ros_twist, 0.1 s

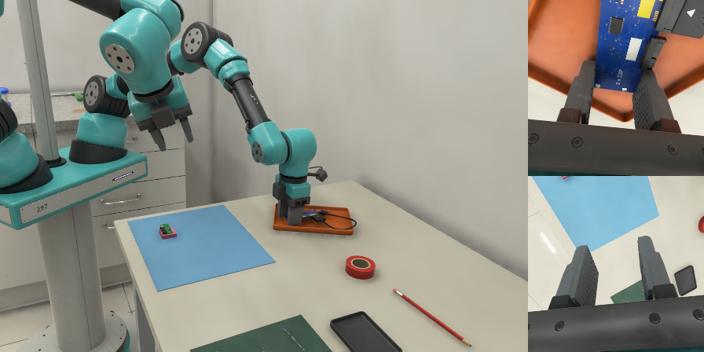R 662 -194 288, -2 46 -89, 70 64 31, 42. L 760 122 18, -1 0 -100, 83 -55 -1, 39. Camera 1186 -780 523, -46 81 -37, 86 50 4

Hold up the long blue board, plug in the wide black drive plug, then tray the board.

right_twist: {linear: {x: 0.000, y: 0.000, z: 0.000}, angular: {x: 0.00, y: 0.00, z: 0.00}}
right_gripper: {position: 0.042}
left_twist: {linear: {x: 0.001, y: 0.001, z: -0.006}, angular: {x: 0.00, y: 0.00, z: 0.00}}
left_gripper: {position: 0.054}
